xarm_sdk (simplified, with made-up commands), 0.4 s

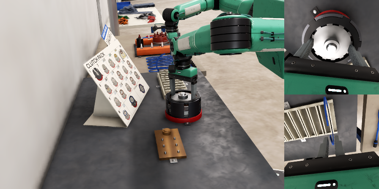R 477 -429 996, 0 0 -100, -1 -100 0, 16. L 506 60 952, 0 0 -100, 71 -71 0, 90. Camera 699 1196 1450, -2 -92 -39, -100 5 -7
right.set_servo_cartesian([477.0, -429.1, 996.3, -179.9, 0.2, -0.3])
right.set_gripper_position(121)
left.set_servo_cartesian([505.6, 59.7, 952.0, 179.9, 0.2, 45.0])
left.set_gripper_position(698)

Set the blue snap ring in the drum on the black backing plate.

right.set_servo_cartesian([476.8, -429.4, 996.0, -179.9, 0.2, -0.3])
right.set_gripper_position(0)
left.set_servo_cartesian([505.9, 59.5, 952.5, 179.7, 0.4, 44.9])
left.set_gripper_position(621)
